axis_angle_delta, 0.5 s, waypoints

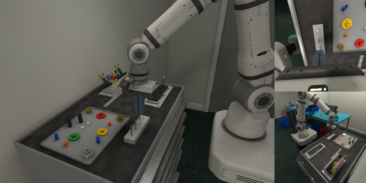R 437 192 78, 0 0 -100, 100 -3 0, 3. Base. Camera 207 726 457, 36 -81 -46, -92 -40 -2

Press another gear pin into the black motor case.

position: 0.7 -18.3 6.1; rotation: 0.99 0.00 0.17 0.2; gripper: 0.0
base: 0.0 0.0 0.0
